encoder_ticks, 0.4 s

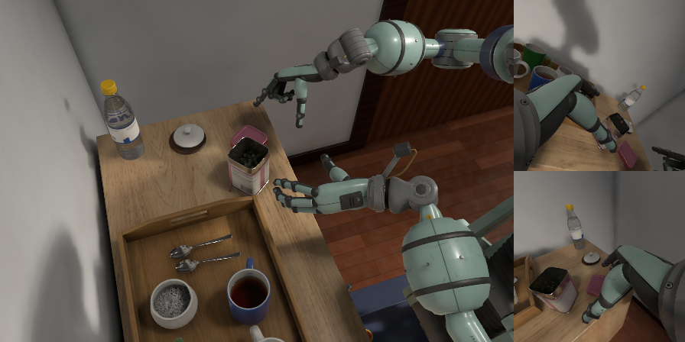R joints -26 48 33 128 -141 64 -103, 449 -469 126, 49 37 -79, 61 -79 1, 72, tips 15 -12 123, 15 105 124, 6 44 74, -10 40 66. L joints 56 1 -83 105 -9 -72 145, 476 -254 182, 28 -88 -38, -95 -30 -1, 96, tips 15 12 123, 21 -101 126, 4 -106 125, -12 -106 122. Torso joints 386. Camera 707 200 877, -17 -56 -81, -95 31 -1
1756,2597,2426,3509,441,2782,879,72,15,-12,123,15,105,124,6,44,74,-10,40,66,2688,2055,1099,3248,1945,1230,3692,96,15,12,123,21,-101,126,4,-106,125,-12,-106,122,386

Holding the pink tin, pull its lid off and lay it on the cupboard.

done
